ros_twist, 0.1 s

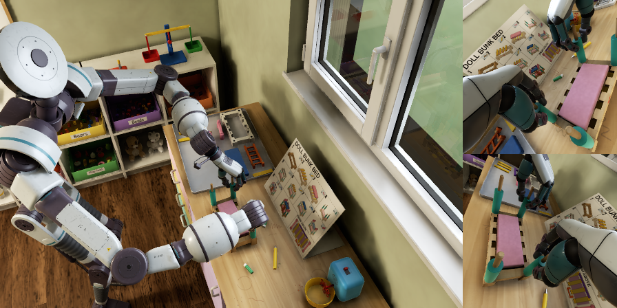R 798 -98 133, -2 -1 -100, 13 99 -1, 15, tips 21 40 152, 34 76 154, 9 75 153. L 701 106 135, 1 2 -100, -98 18 0, 14, tips 22 -40 152, 34 -74 154, 9 -76 154. Base. Camera 843 -1106 1564, -8 70 -71, 100 6 -5

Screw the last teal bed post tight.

right_twist: {linear: {x: 0.003, y: 0.005, z: 0.001}, angular: {x: -0.02, y: 0.00, z: -1.45}}
right_gripper: {position: 0.000}
right_thumb: {thumb_x: -0.005, thumb_y: -0.017, thumb_z: 0.011}
right_index: {index_x: -0.005, index_y: 0.016, index_z: 0.002}
right_middle: {middle_x: 0.000, middle_y: 0.000, middle_z: 0.000}
left_twist: {linear: {x: 0.002, y: 0.006, z: 0.000}, angular: {x: 0.02, y: -0.01, z: -1.49}}
left_gripper: {position: 0.000}
left_thumb: {thumb_x: -0.005, thumb_y: 0.011, thumb_z: 0.005}
left_index: {index_x: 0.000, index_y: 0.000, index_z: 0.000}
left_middle: {middle_x: 0.002, middle_y: -0.012, middle_z: 0.003}
cmd_vel: {linear: {x: 0.000, y: 0.000}, angular: {z: 0.00}}
